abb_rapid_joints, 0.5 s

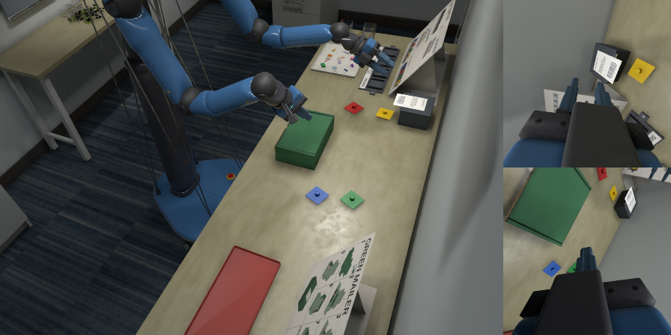R joints 1 19 103 31 -94 -132, 611 -108 1061, 40 50 -77, 48 60 64, 0. L joints 7 26 75 8 -42 -99, 779 286 1027, 87 2 -50, -50 -1 -87, 34. Torso joints 760. Base. Camera 969 -1069 1923, -36 58 -73, 89 44 -8
T_ROB_R: MoveAbsJ [0.6,19.1,103.1,30.5,-94.3,-132.0], vmax, fine, tool0;
T_ROB_R: g_MoveTo 0.0;
T_ROB_L: MoveAbsJ [7.5,25.8,75.3,8.1,-41.7,-99.2], vmax, fine, tool0;
T_ROB_L: g_MoveTo 33.7;
Set_torso [760.5];
Set_base [0.0,0.0,0.0];

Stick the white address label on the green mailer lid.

T_ROB_R: MoveAbsJ [0.6,19.0,103.1,30.5,-94.1,-132.1], vmax, fine, tool0;
T_ROB_R: g_MoveTo 0.2;
T_ROB_L: MoveAbsJ [7.5,25.8,75.3,8.0,-41.6,-99.2], vmax, fine, tool0;
Set_torso [709.2];
Set_base [-0.1,0.0,0.0];
